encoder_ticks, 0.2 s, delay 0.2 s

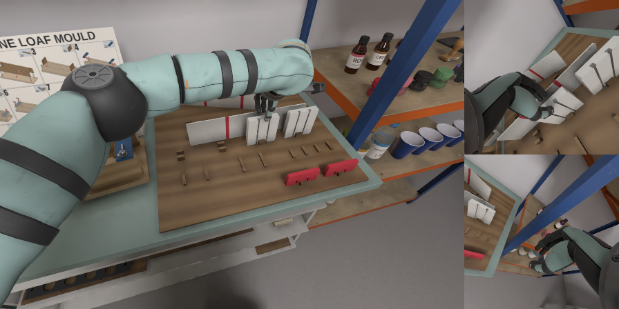R joints 124 106 -93 111 116 -88 67, 480 -400 282, 0 0 -100, 99 -17 0, 21, tips 13 22 105, 20 56 105, 6 56 105. L joints 109 13 -83 59 94 -96 117, 609 -88 113, 0 0 -100, -97 -26 0, 21, tips 13 -22 104, 18 -56 105, 4 -56 105. Torso joints 210. Base. Head 0 40. Camera 164 -2 468, 65 0 -76, 0 -100 0
3456,3253,994,3307,3367,1046,2812,21,13,22,105,20,56,105,6,56,105,3283,2191,1100,2714,3114,950,3374,21,13,-22,104,18,-56,105,4,-56,105,210,0,0,2048,2048,2504

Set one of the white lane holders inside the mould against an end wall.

3456,3253,994,3307,3368,1046,2812,21,13,22,105,20,56,105,6,57,105,3270,2186,1094,2713,3099,962,3377,22,13,-22,104,18,-56,105,4,-56,105,210,0,0,2048,2047,2503
